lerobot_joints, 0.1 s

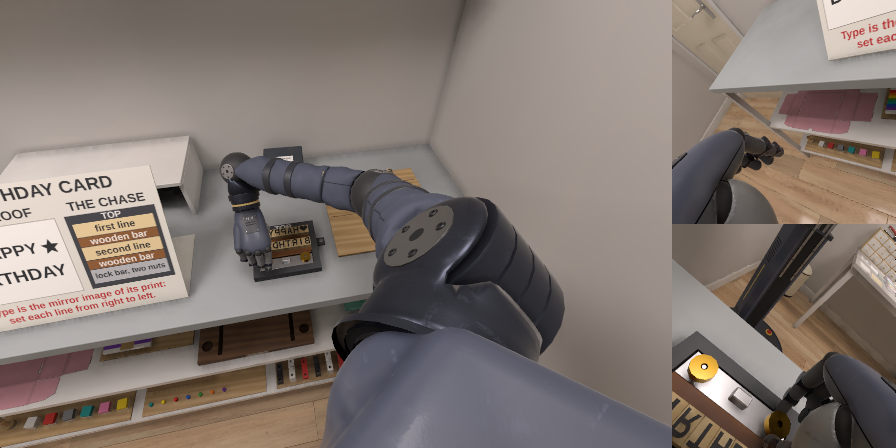R joints 39 47 -41 69 88 -106 -124, 448 -367 35, -1 0 -100, -72 70 1, 11, tips 15 28 124, 15 65 125, 7 43 71, -10 40 63, -21 39 57. L joints 57 46 -70 95 38 -62 54, 611 227 99, 0 0 -100, -100 0 0, 96, tips 15 12 123, 21 -106 124, 4 -106 125, -13 -107 122, -28 -104 102. Torso joints 796. Base. Head -60 48. Camera 89 -69 655, 33 -58 -75, -87 -50 0
{"right_j1.pos": 38.6, "right_j2.pos": 47.2, "right_j3.pos": -41.0, "right_j4.pos": 68.8, "right_j5.pos": 88.0, "right_j6.pos": -106.4, "right_j7.pos": -124.2, "right_grip.pos": 11, "right_thumb_x.pos": 15.3, "right_thumb_y.pos": 28.1, "right_thumb_z.pos": 124.1, "right_index_x.pos": 15.3, "right_index_y.pos": 64.6, "right_index_z.pos": 125.2, "right_middle_x.pos": 6.8, "right_middle_y.pos": 43.4, "right_middle_z.pos": 71.3, "right_ring_x.pos": -10.1, "right_ring_y.pos": 39.9, "right_ring_z.pos": 63.4, "right_little_x.pos": -21.1, "right_little_y.pos": 39.0, "right_little_z.pos": 57.0, "left_j1.pos": 57.0, "left_j2.pos": 46.2, "left_j3.pos": -70.5, "left_j4.pos": 95.0, "left_j5.pos": 38.4, "left_j6.pos": -62.3, "left_j7.pos": 53.7, "left_grip.pos": 100, "left_thumb_x.pos": 15.1, "left_thumb_y.pos": 12.0, "left_thumb_z.pos": 123.1, "left_index_x.pos": 21.1, "left_index_y.pos": -105.6, "left_index_z.pos": 124.2, "left_middle_x.pos": 4.0, "left_middle_y.pos": -106.2, "left_middle_z.pos": 125.3, "left_ring_x.pos": -12.6, "left_ring_y.pos": -106.9, "left_ring_z.pos": 121.5, "left_little_x.pos": -28.1, "left_little_y.pos": -104.4, "left_little_z.pos": 102.2, "t1.pos": 795.5, "forward.pos": 0.0, "left.pos": 0.0, "turn_left.pos": 0.0, "pan.pos": -60.3, "tilt.pos": 48.3}

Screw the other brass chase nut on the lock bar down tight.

{"right_j1.pos": 36.1, "right_j2.pos": 48.7, "right_j3.pos": -38.1, "right_j4.pos": 70.3, "right_j5.pos": 90.2, "right_j6.pos": -103.2, "right_j7.pos": -117.9, "right_grip.pos": 0, "right_thumb_x.pos": 16.3, "right_thumb_y.pos": 35.1, "right_thumb_z.pos": 122.1, "right_index_x.pos": 16.0, "right_index_y.pos": 58.0, "right_index_z.pos": 123.6, "right_middle_x.pos": 6.8, "right_middle_y.pos": 43.4, "right_middle_z.pos": 68.3, "right_ring_x.pos": -10.0, "right_ring_y.pos": 39.9, "right_ring_z.pos": 60.4, "right_little_x.pos": -20.2, "right_little_y.pos": 39.3, "right_little_z.pos": 54.9, "left_j1.pos": 57.0, "left_j2.pos": 46.3, "left_j3.pos": -70.5, "left_j4.pos": 95.2, "left_j5.pos": 38.3, "left_j6.pos": -62.4, "left_j7.pos": 53.8, "left_grip.pos": 100, "left_thumb_x.pos": 15.0, "left_thumb_y.pos": 12.0, "left_thumb_z.pos": 123.1, "left_index_x.pos": 21.1, "left_index_y.pos": -105.6, "left_index_z.pos": 124.2, "left_middle_x.pos": 4.0, "left_middle_y.pos": -106.2, "left_middle_z.pos": 125.3, "left_ring_x.pos": -12.6, "left_ring_y.pos": -106.9, "left_ring_z.pos": 121.5, "left_little_x.pos": -28.2, "left_little_y.pos": -104.3, "left_little_z.pos": 102.2, "t1.pos": 795.5, "forward.pos": 0.0, "left.pos": 0.0, "turn_left.pos": 0.0, "pan.pos": -60.2, "tilt.pos": 48.3}
